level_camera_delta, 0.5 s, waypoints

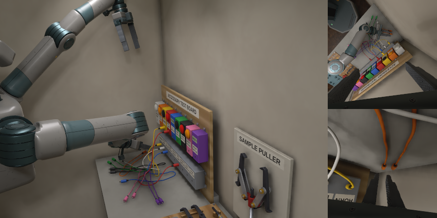R -139 662 1485, 55 49 68, -78 1 62, 20. L -163 86 1396, 22 97 -7, 28 0 96, 128. Base. Camera 1572, -2 28 96, 100 6 0

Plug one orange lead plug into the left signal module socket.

R507531507500501501500 L500500500500500500500 B500500500
